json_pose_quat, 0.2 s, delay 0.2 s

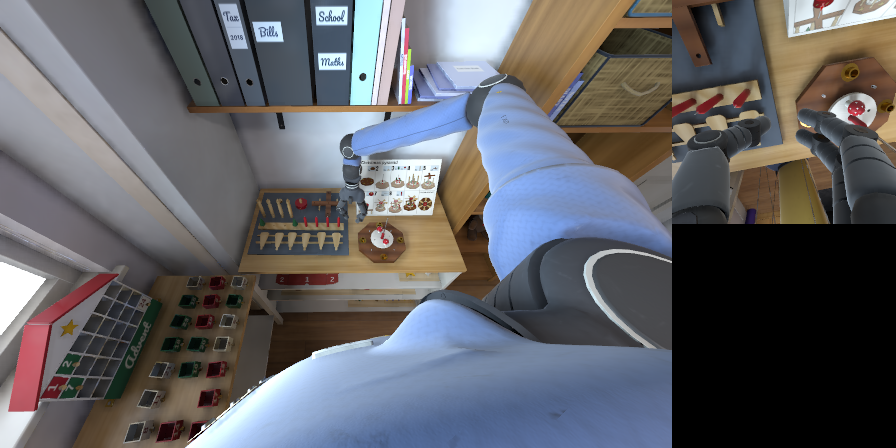R 712 -370 135, -14 0 -99, -59 -81 8, 34, tips 0 -29 177, 15 27 178, -15 27 178. Base. Head -23 53. Camera 126 -37 977, 55 -23 -80, -39 -92 0
{"arm": {"position": [0.712, -0.370, 0.135], "rotation": [0.022, 0.948, -0.311, -0.066], "gripper": 0.034, "thumb": [0.000, -0.029, 0.177], "index": [0.015, 0.027, 0.178], "middle": [-0.015, 0.027, 0.178]}, "base": [0.000, 0.000, 0.000], "head": [-0.403, 0.926]}

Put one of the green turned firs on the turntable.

{"arm": {"position": [0.766, -0.270, 0.136], "rotation": [0.019, 0.840, -0.540, -0.051], "gripper": 0.033, "middle": [-0.015, 0.026, 0.178]}, "head": [-0.401, 0.925]}
